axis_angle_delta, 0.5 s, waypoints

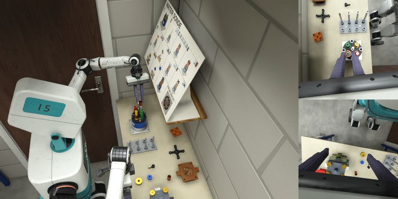R 295 -195 262, 0 0 -100, 0 100 0, 128. L 482 334 213, 1 -34 -94, -100 -5 1, 20. Base. Camera 280 -642 1254, 18 67 -72, 97 -25 1

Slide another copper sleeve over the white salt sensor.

right position: 0.0 0.0 0.0
left position: 0.2 0.1 -1.6; gripper: 0.0
